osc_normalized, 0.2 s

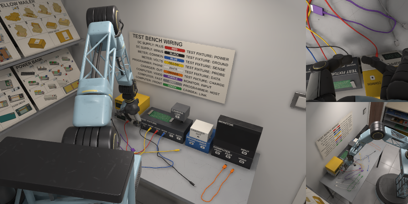R 772 57 97, 16 -4 -99, 56 83 6, 22, tips 0 -23 157, 30 125 157, 0 21 160, -30 125 157. Base. Camera -403 -237 975, 85 12 -52, 15 -99 2

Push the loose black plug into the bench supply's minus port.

[-0.246, -0.259, -0.002, 0.022, 0.013, -0.308, 0.72, 0.000, 0.000, 0.000, 0.000, 0.000, 0.000, 0.000, 0.000, 0.000, 0.000, 0.000, 0.000, 0.000, 0.000, 0.000]
